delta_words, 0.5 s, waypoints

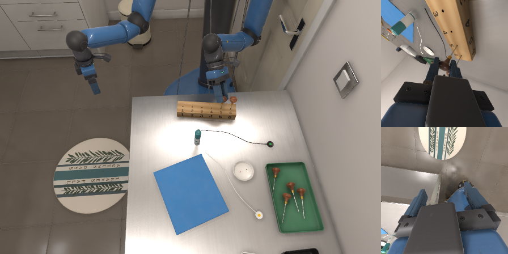R -403 870 707, -3 100 -5, -39 3 92, 94. L 152 846 615, 24 70 -67, 63 41 66, 28. Base. Camera 1757, 2 87 49, 100 -2 0

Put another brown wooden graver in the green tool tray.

R right 0 ccw 1 L right 2 up 50 near 2 tipaway 0 close 28
